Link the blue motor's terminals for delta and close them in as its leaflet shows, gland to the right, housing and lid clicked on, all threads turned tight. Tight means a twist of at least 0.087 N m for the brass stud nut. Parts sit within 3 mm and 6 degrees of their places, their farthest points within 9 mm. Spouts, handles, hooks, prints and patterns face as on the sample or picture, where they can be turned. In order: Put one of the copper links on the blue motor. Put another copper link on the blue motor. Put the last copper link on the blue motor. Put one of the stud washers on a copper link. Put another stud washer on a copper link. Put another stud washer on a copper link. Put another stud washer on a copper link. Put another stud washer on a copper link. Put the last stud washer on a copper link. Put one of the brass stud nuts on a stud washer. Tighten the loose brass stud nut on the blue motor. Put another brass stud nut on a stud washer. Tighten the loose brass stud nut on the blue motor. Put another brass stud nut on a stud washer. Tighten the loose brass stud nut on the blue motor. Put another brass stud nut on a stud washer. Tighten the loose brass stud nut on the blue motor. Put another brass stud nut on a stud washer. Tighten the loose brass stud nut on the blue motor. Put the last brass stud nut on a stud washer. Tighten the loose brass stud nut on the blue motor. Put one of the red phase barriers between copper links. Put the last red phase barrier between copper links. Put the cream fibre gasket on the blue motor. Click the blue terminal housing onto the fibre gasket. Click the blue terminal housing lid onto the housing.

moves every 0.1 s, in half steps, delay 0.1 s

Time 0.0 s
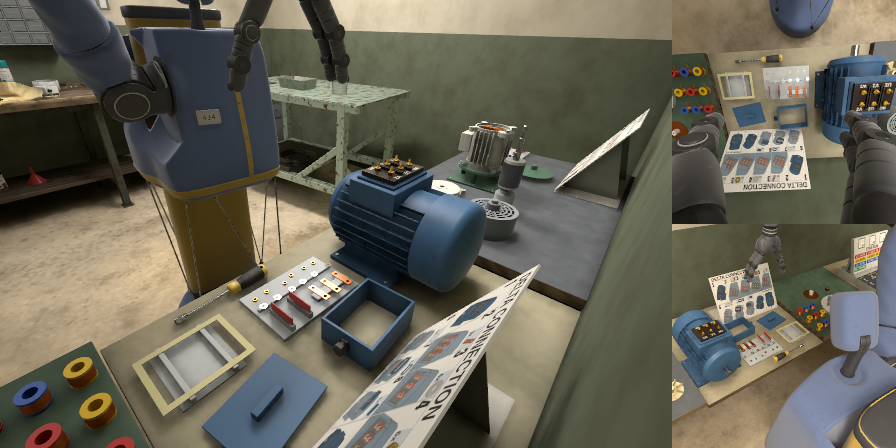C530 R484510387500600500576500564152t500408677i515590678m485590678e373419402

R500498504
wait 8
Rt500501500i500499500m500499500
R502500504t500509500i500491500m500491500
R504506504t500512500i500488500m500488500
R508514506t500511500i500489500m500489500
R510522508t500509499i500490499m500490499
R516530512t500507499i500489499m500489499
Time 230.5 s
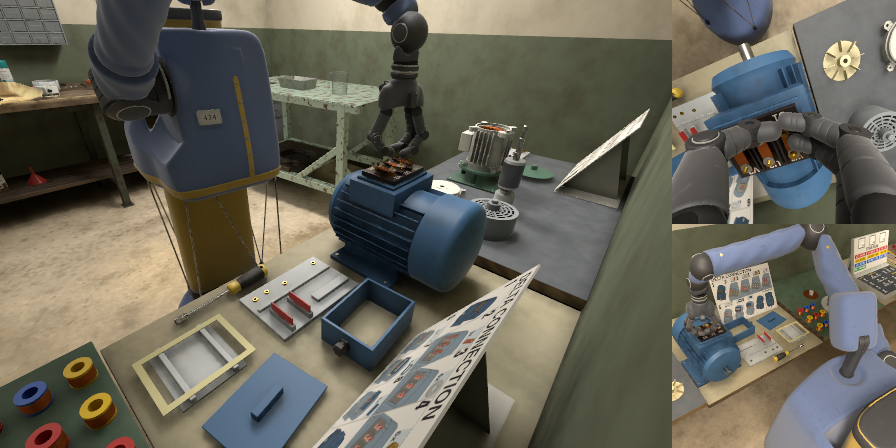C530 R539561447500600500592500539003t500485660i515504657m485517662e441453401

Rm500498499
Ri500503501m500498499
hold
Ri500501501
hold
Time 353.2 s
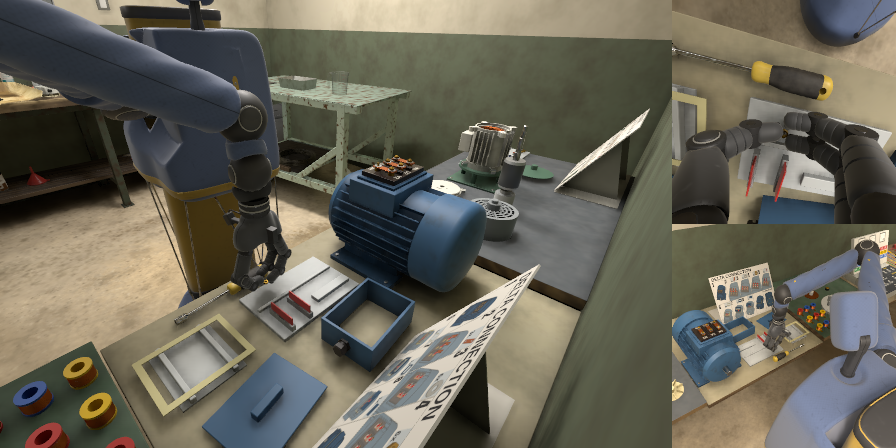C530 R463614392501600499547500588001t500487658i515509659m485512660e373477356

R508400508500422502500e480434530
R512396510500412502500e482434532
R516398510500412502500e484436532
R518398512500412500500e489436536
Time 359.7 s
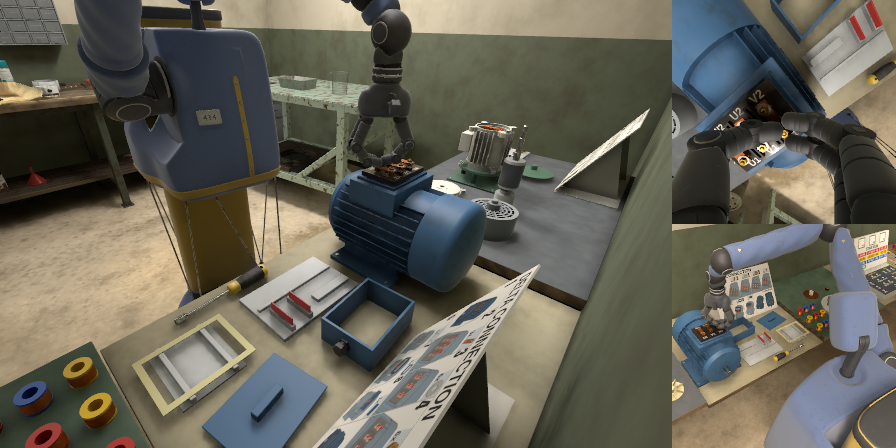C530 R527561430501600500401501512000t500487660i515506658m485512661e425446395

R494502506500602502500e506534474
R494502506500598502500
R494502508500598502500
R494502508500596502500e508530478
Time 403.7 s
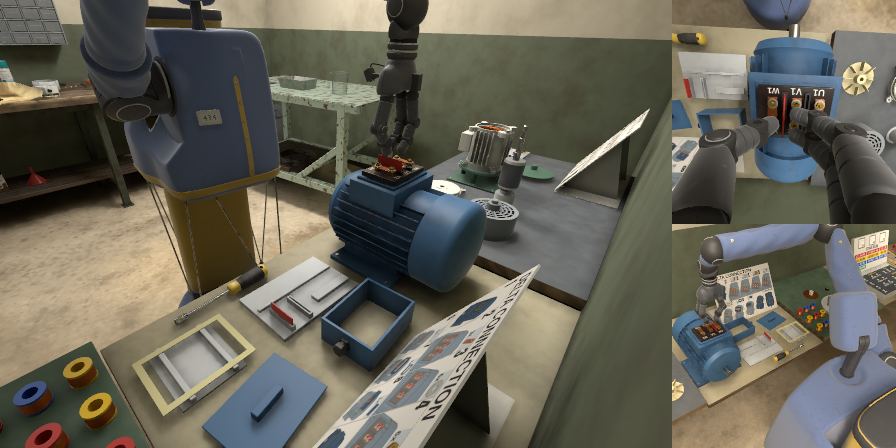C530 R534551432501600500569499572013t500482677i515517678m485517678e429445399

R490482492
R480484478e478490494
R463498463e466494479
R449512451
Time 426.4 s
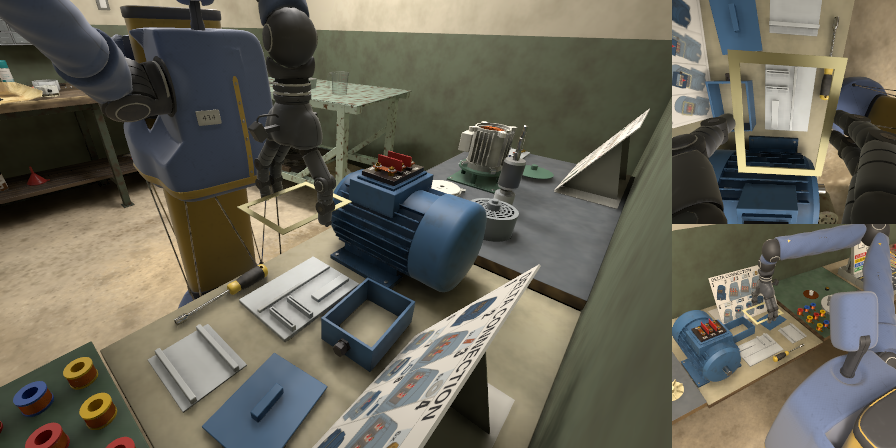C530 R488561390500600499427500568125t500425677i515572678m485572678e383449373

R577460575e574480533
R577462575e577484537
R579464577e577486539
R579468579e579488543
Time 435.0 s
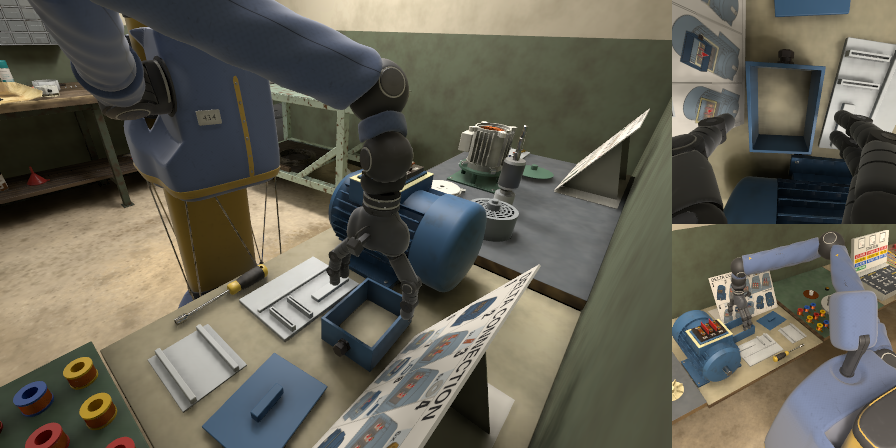C530 R520603367500600500423500564131t500423676i515576678m485576678e418475370

R500508502
hold
hold
hold
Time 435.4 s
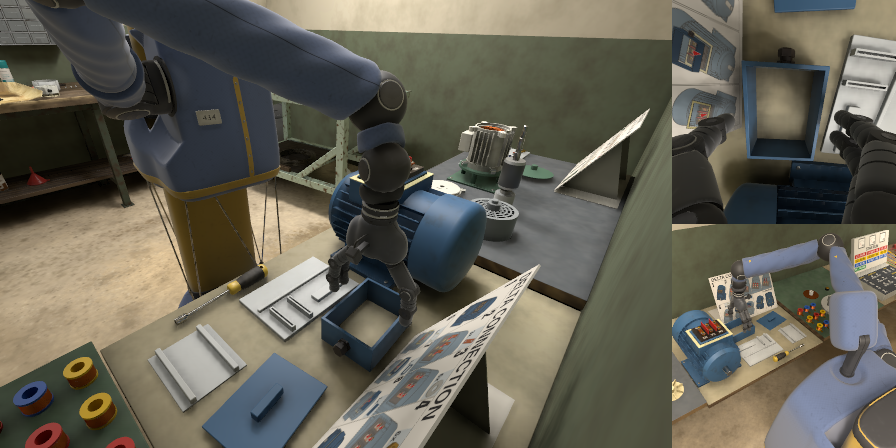C530 R520605367500600500423500564131t500423676i515576678m485576678e419476369

R502500504
R504508504e510506502
R502520502
R500528502
R500534502
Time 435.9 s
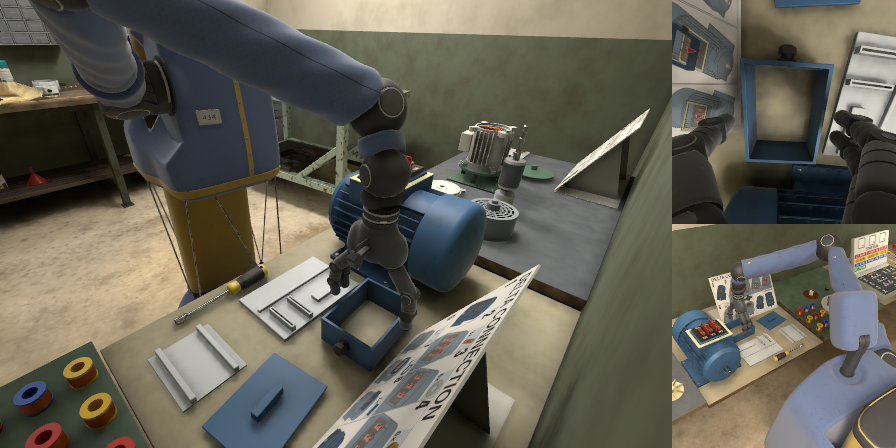C530 R521609367500600500423500564131t500423676i515576678m485576678e420478369

R500530502
R500520504
R500508504
R500500502
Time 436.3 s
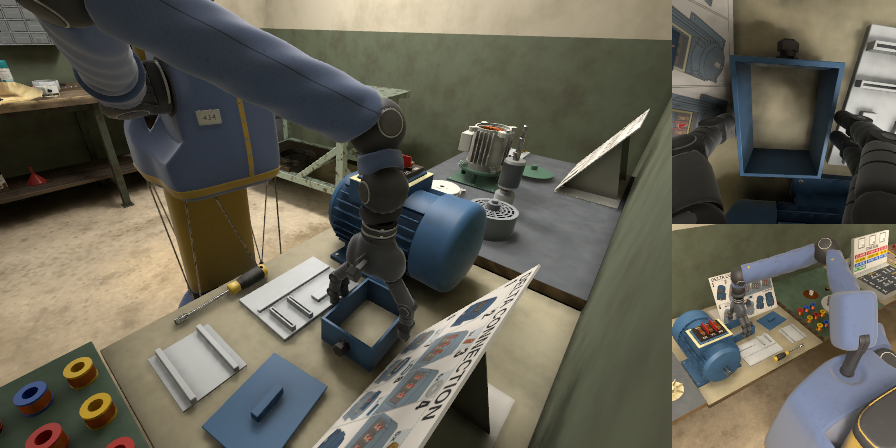C530 R521614367500600500423500564131t500423676i515576678m485576678e421481368

hold
Rt500506500i500495500m500495500
hold
Ri500495500
Ri500495500m500495500
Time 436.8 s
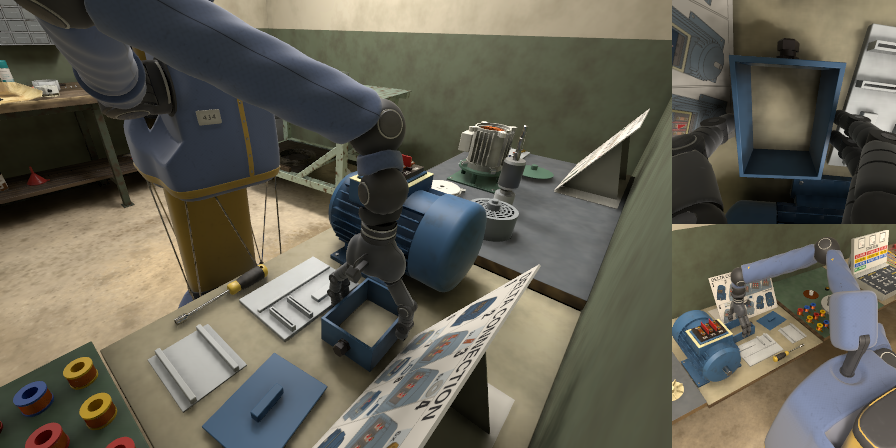C530 R521614367500600500423500564121t500428676i515572678m485572678e421481368

Rt500501500i500495500m500495500
Rt500502500i500495500m500495500
Rt500503500i500495500m500495500
Rt500503500i500499500m500500501
Rt500507501i500493501m500493501
Rt500526501i500479501m500479501
Rt500544497i500464499m500464498
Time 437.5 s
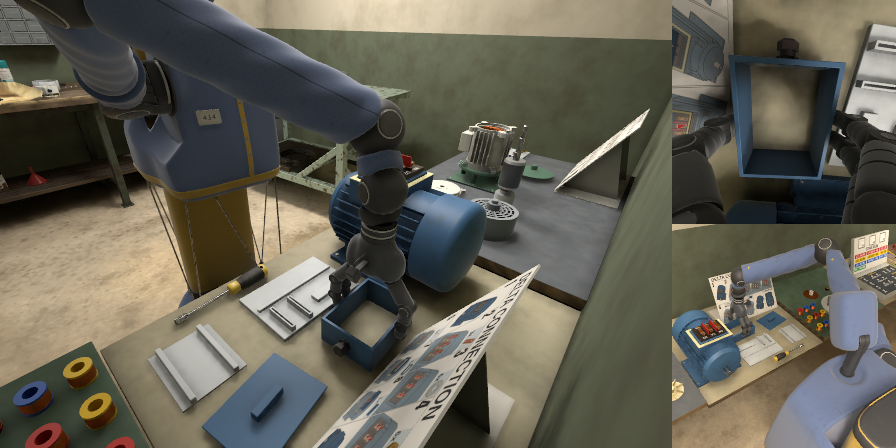C530 R521614367500600500423500564114t500430677i515567678m485567678e421481368

Rt500549494i500461497m500461497
Rt500550493i500460497m500460497
Rt500550493
Rm500460496
Ri500460496
hold
R500494502
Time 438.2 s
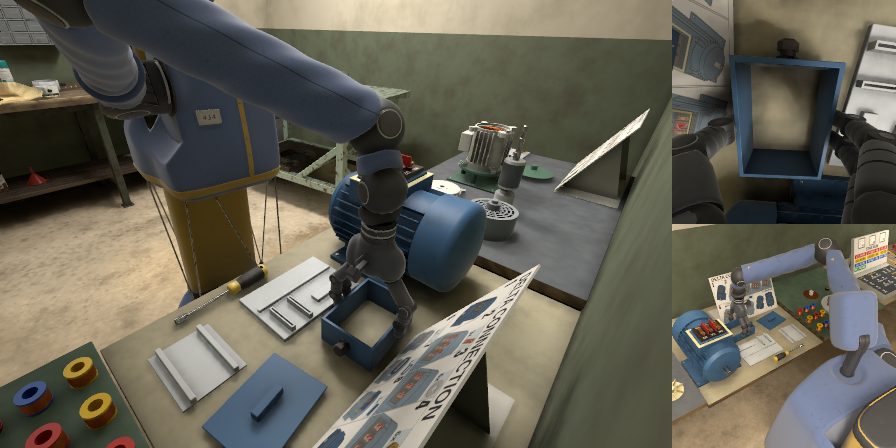C530 R521614367500600500423500564111t500432677i515566678m485566678e421481368

R500486502
R500472502
R500454504
R500438506
R502420508e494460518
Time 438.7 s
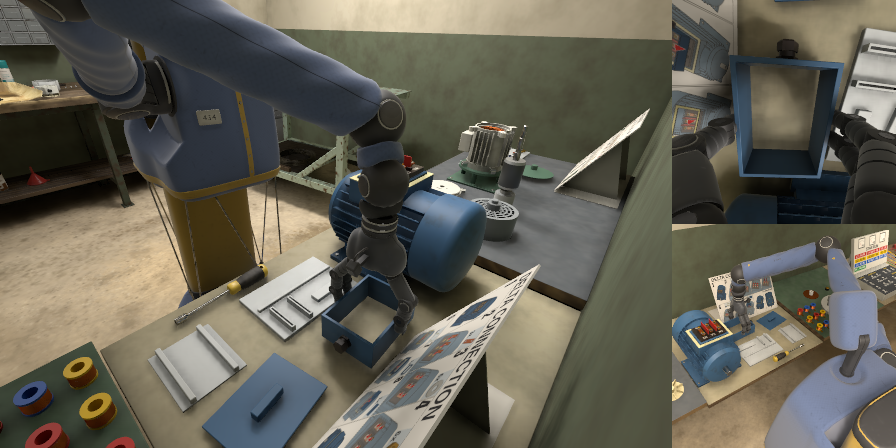C530 R521610367500600500423500564111t500432677i515565678m485565678e420478368

R504406510e492450524
R504394516498502500500e492446526
R504388522e492444528
R506386530500502500500e494446532
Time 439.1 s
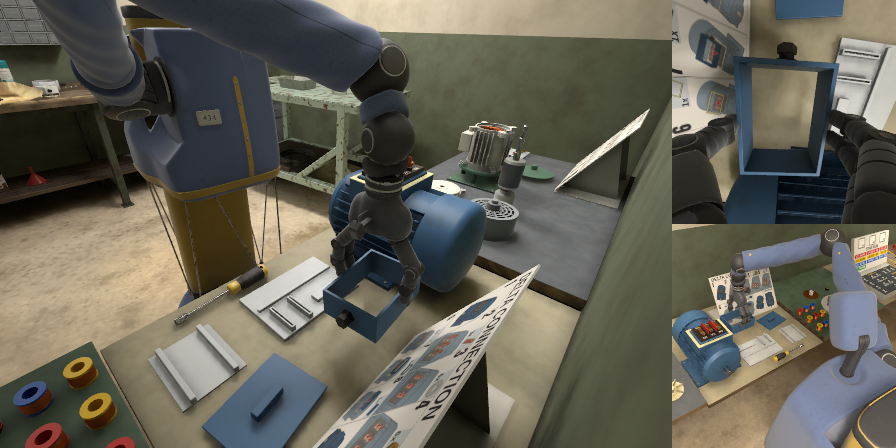C530 R521588369500600499423501564111t500432677i515565678m485565678e416464374

R509388536e499448536
R511390544e503450538
R513396552500502502500e509452540
R515402560e511454542
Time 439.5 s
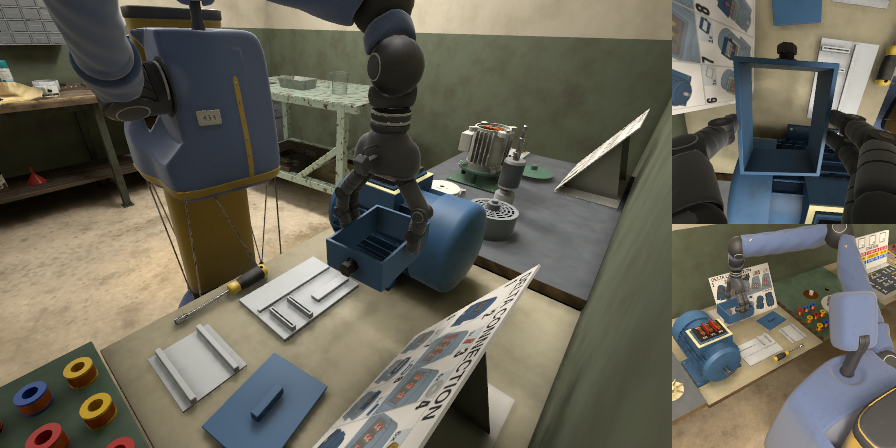C530 R523568376501600500424501565111t500432677i515565678m485565678e414455380

R517406568500502500500e513456544
R517412574500502500500e515460546
R519420580500502500500e519464546
R521428588500502500500e521454560
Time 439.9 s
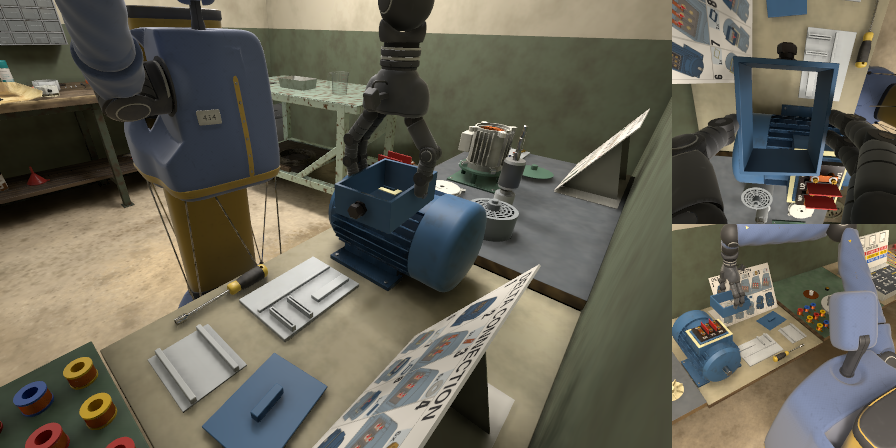C530 R526549390500600499425501566111t500432677i515565678m485565678e416444390

R523438596e523450570
R523446602500502500500e525462562
R524460606e531480546
R526476606500502500500e535492537
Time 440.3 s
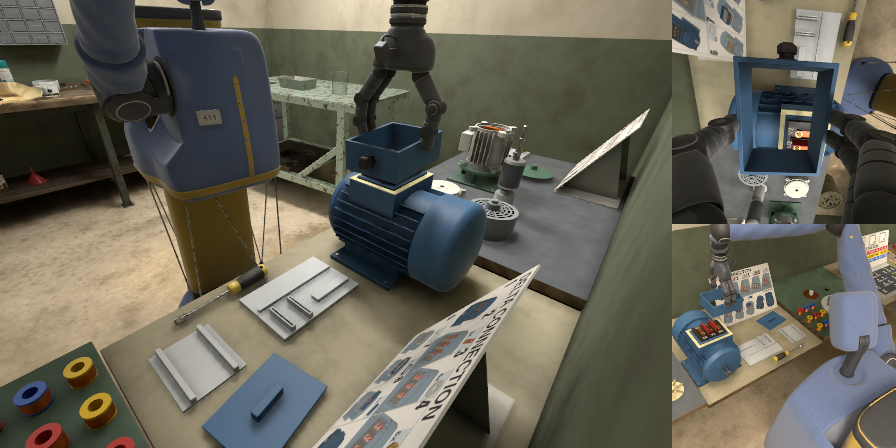C530 R531536410500600499426501567111t500432677i515565678m485565678e419434403

R523494600e538500529
R521510590e538508519
R515522566502502500500e532516508
R509532542e526522496
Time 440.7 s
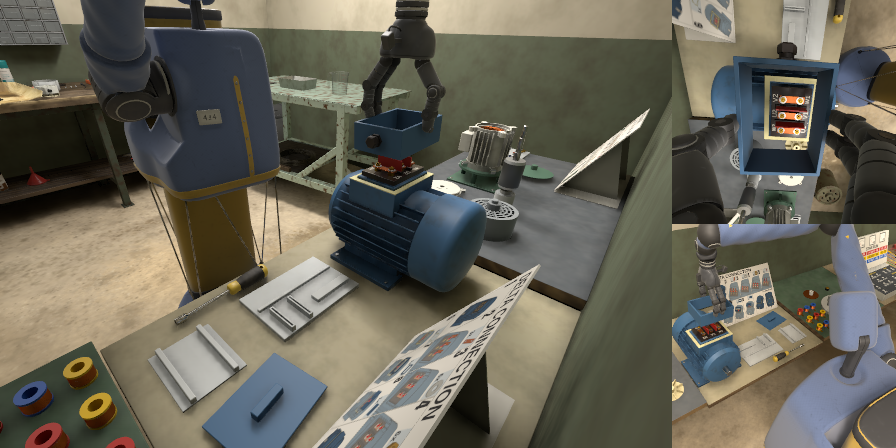C530 R536535430500600499427501568111t500432677i515565678m485565678e427433410

R502530522e518520490
R500522510
R500510504
hold
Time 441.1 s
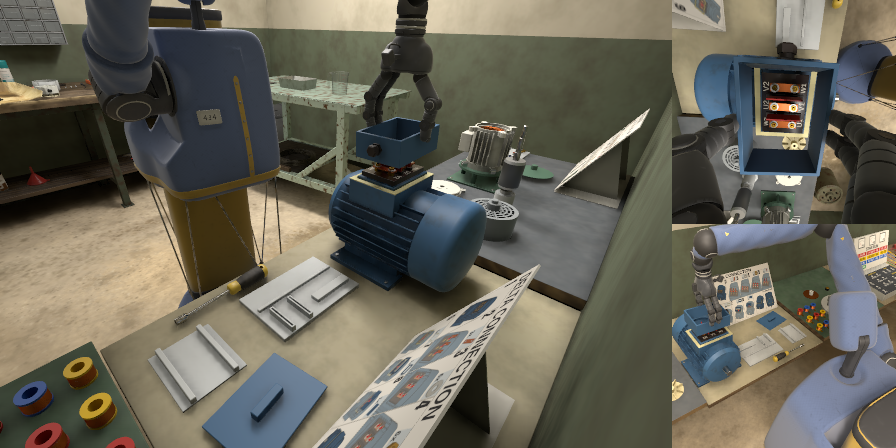C530 R537541436500600499427501569111t500432677i515565678m485565678e430436409

R500496504
hold
hold
R500498500504496504500
R500504500506494506500
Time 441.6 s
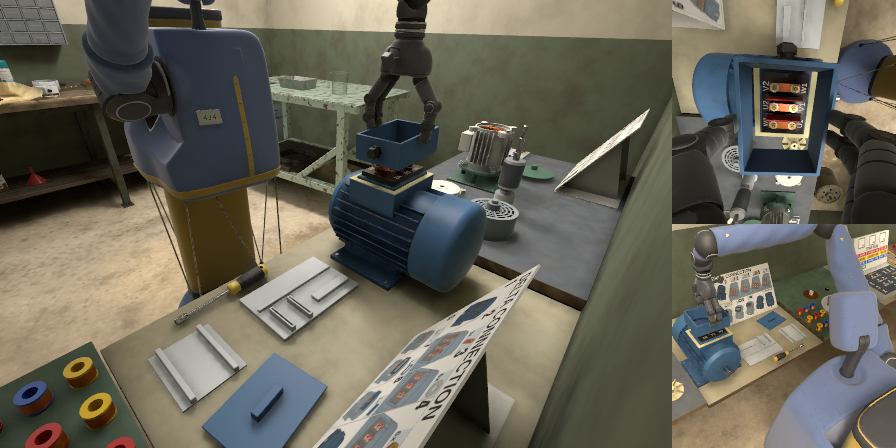C530 R537542436500600500427500568111t500432677i515565678m485565678e430437408

R502518500504498506500
R500530502
R500536504500500500500
R498536504
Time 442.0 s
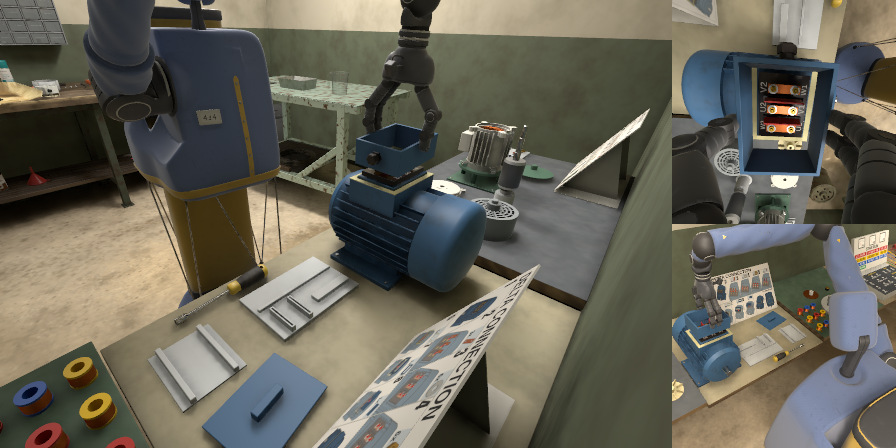C530 R537546435497600503426496567111t500432677i515565678m485565678e433440407

R498528502
R500520502
R500512504
R500508504
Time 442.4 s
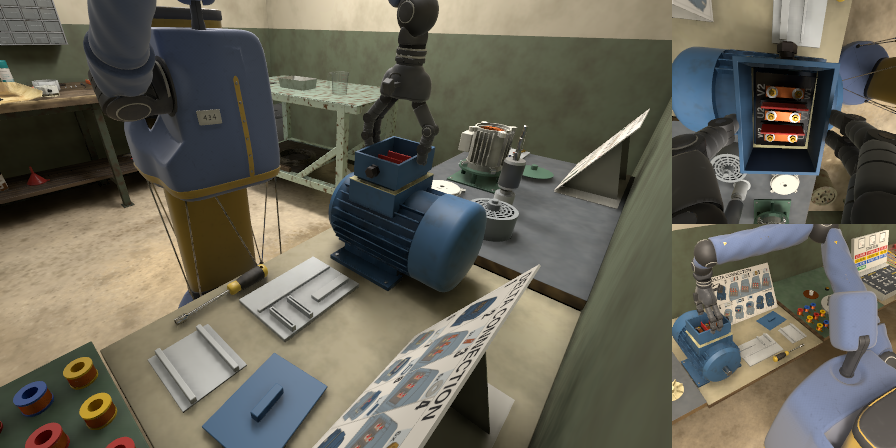C530 R537553435497600503426496567111t500432677i515565678m485565678e434444404

R500506504
R500506504
R500510502
R500514502
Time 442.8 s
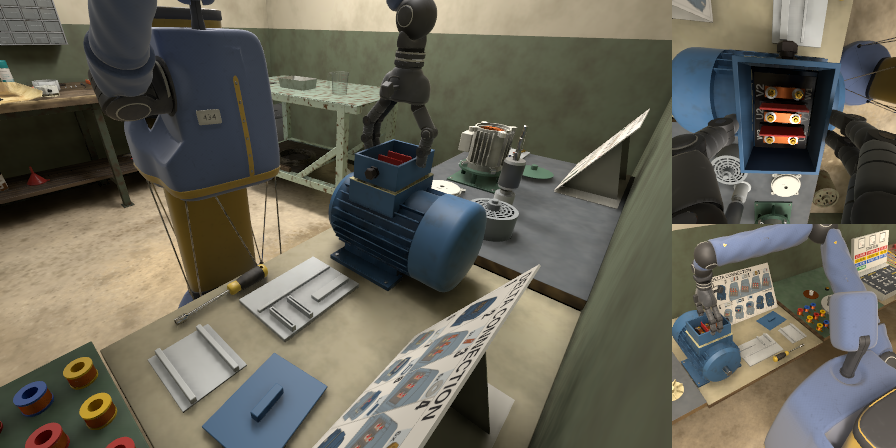C530 R537555436498600502426497567111t500432677i515565678m485565678e435444404

R500518502
R500522500
R502526500
R502530502
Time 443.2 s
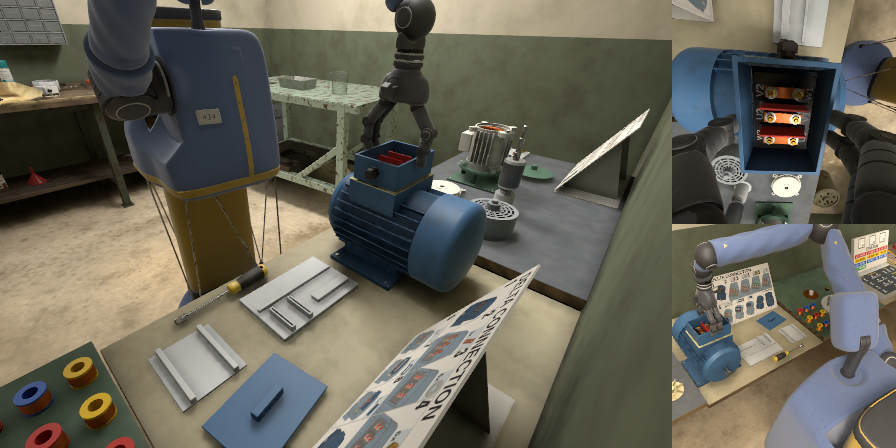C530 R537555436498600502426497567111t500432677i515565677m485565678e435445403

R500530502
hold
hold
R500520502e506510496
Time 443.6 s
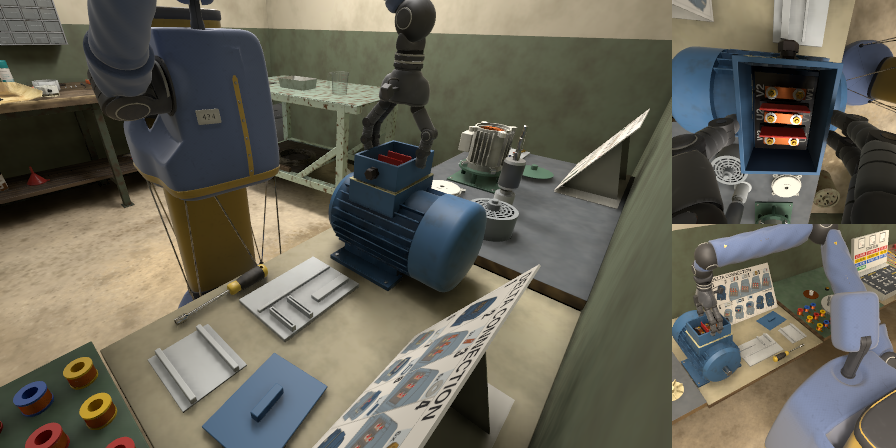C530 R537556436498600502426497567111t500433676i515566677m485566678e435445403

R500512502e504506500
R500504502e502504498
R500498502
R500494502
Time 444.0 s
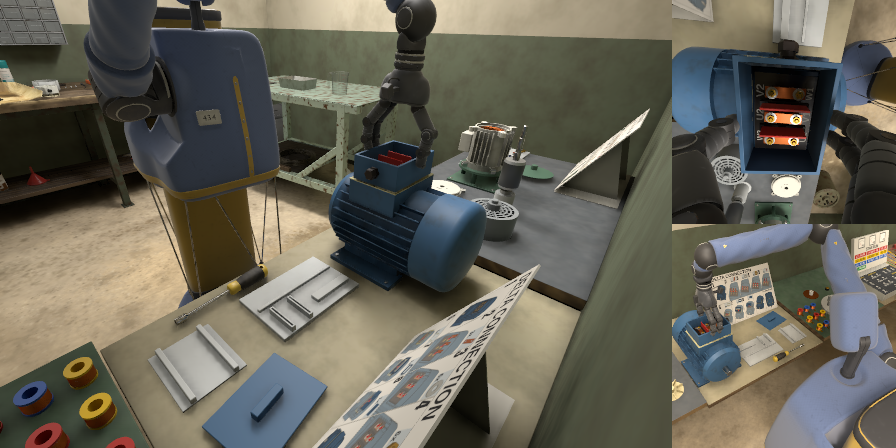C530 R537555436498600502426497567110t500433676i515566677m485566678e435444404

R500492502
hold
hold
R500494504500500500500
hold
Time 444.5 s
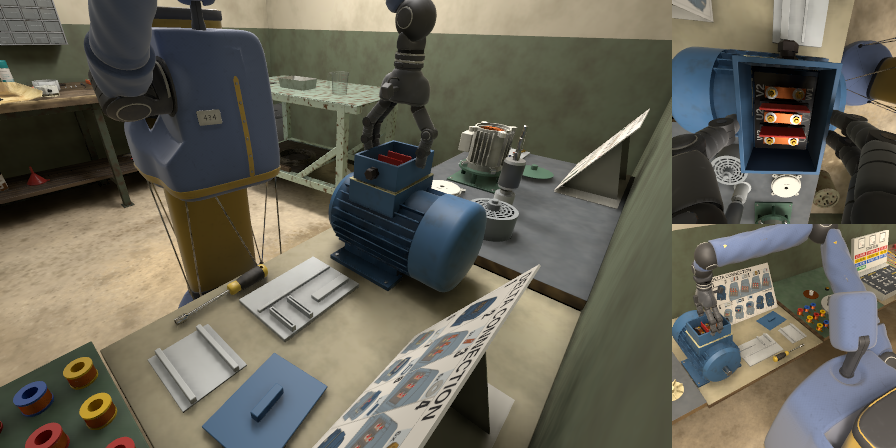C530 R537555436498600502426497567110t500433676i515566677m485566678e434444404

hold
hold
R500496504500500500500
hold
hold
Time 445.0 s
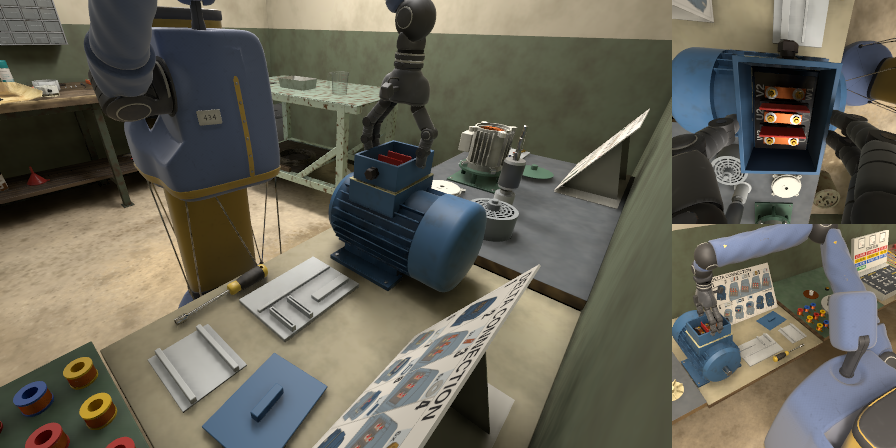C530 R537555436498600501426498567111t500433676i515566677m485566678e434444404

hold
R500498502t500535498i500471500m500472499
R500496502502500500500t500510501i500492501m500492501
R500494502504498502500t500499500i500501500m500501500
Rt500498500i500502500m500502500
Rt500497500i500503500m500503500
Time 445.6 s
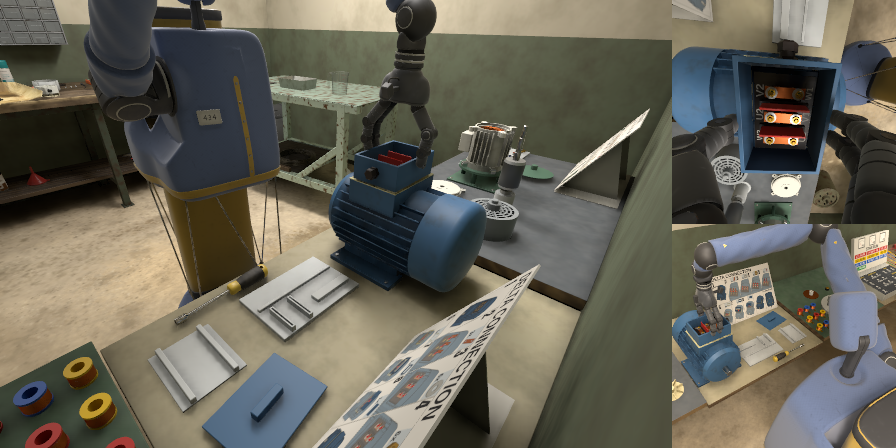C530 R537555436497600502426497567114t500431676i515567678m485567678e434444404

Rt500496500i500504500m500504500
Rt500491499i500509500m500510500
Rt500494500i500505500m500506500
Rt500497500m500502500
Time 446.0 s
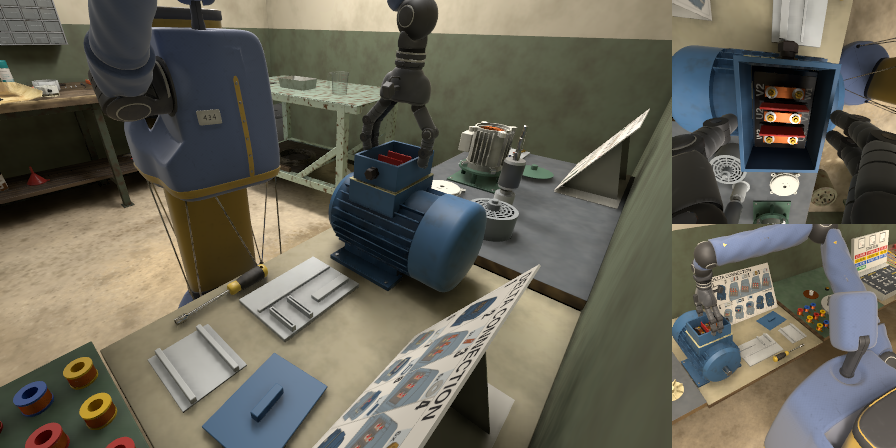C530 R537555436497600503426496567128t500424676i515574678m485575678e434444404

hold
hold
Rt500501500
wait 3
R500492502
R500482502
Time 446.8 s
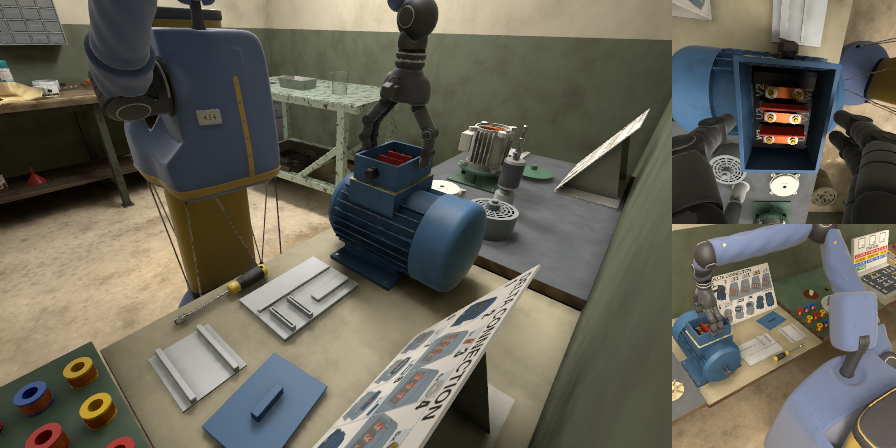C530 R537555435497600503426496567129t500424676i515575678m485575678e434444404

R496468496
R490460486
R479464464
R467472440t500504501i500494501m500496500
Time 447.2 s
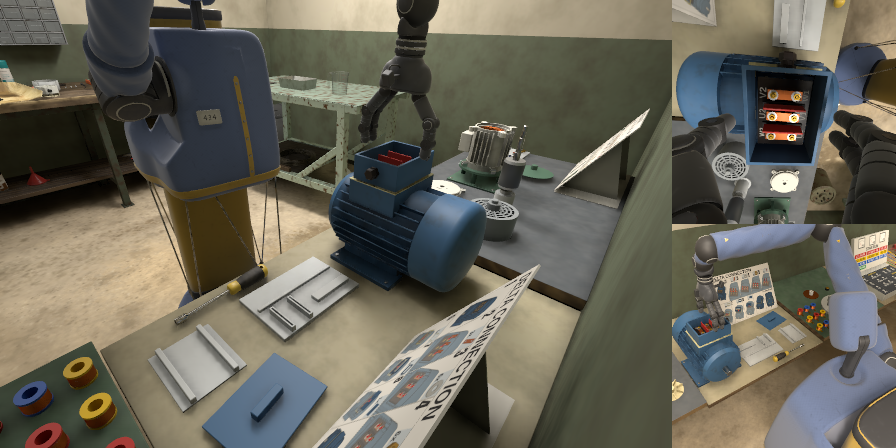C530 R536548433497600503425496567129t500424676i515575678m485575678e432441405

R457482421500498500500t500512501i500486501m500488500
R451488411498496500500t500512500m500488500e444490467
R447498409498496500500i500488500m500488500e444494467
R447502407t500505500i500489500m500488500e443500465
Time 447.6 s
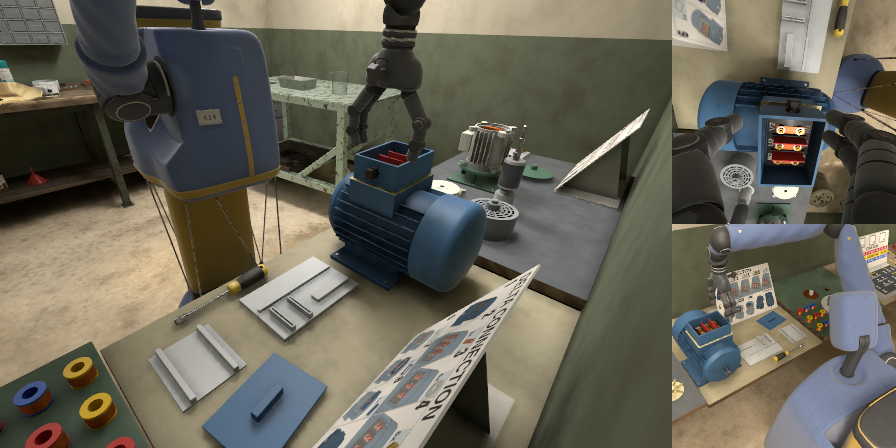C530 R525545413498600503424496565104t500435677i515562678m485563678e417438397

R449510407498498500500t500503500i500489500m500488500e447506463
R449514407498496500500t500505500i500488500m500488500e449508463
R449518409498496500500t500508500i500488500m500488500e453512465
R449520409t500510500i500488500m500488500e453514465
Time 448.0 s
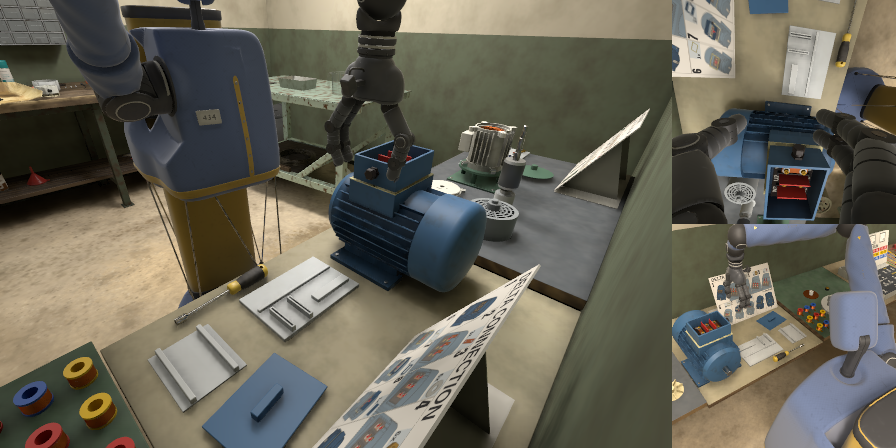C530 R513549392498600502422497563085t500441677i515548678m485549678e405440389

R449524409498498500500t500510500i500488500m500488500e457516465
R451528411498496500500t500509500i500488500m500488500e460520467
R451534413498496500500t500511500i500488500m500488500e462522467
R451536413498496500500t500512500i500487500m500488500e464524467
